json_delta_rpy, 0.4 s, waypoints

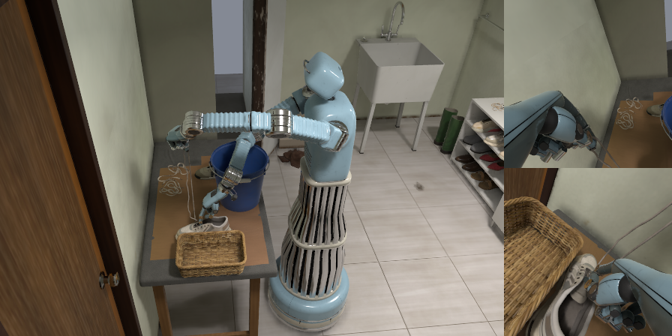R 530 139 114, -36 0 -93, 93 -5 -36, 0, tips 34 119 86, 31 164 129, 6 63 69, -9 58 63, -21 58 57. L 634 149 507, -24 -4 -97, -66 74 14, 0, tips 16 -85 124, 18 -93 128, 6 -70 80, -10 -65 57, -22 -62 51. Camera 526 1556 1477, -9 -79 -61, -99 10 1

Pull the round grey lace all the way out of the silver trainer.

{"right": {"position": {"x": -23.4, "y": -0.9, "z": 18.6}, "rotation": {"roll": -0.2, "pitch": 0.5, "yaw": 0.0}, "thumb": {"thumb_x": 0.4, "thumb_y": 0.4, "thumb_z": 0.4}, "index": {"index_x": 0.8, "index_y": 2.0, "index_z": -1.2}, "middle": {"middle_x": 0.0, "middle_y": 0.1, "middle_z": 0.0}, "ring": {"ring_x": -0.2, "ring_y": -0.1, "ring_z": 0.2}, "little": {"little_x": 0.4, "little_y": 0.0, "little_z": -0.2}}, "left": {"position": {"x": -0.3, "y": -0.3, "z": 0.0}, "thumb": {"thumb_x": 2.5, "thumb_y": -19.9, "thumb_z": -9.8}, "index": {"index_x": 4.0, "index_y": 21.7, "index_z": -9.7}, "middle": {"middle_x": 0.6, "middle_y": 0.6, "middle_z": -3.7}, "ring": {"ring_x": -0.3, "ring_y": -0.4, "ring_z": -0.1}, "little": {"little_x": 1.2, "little_y": 0.3, "little_z": 0.4}}}
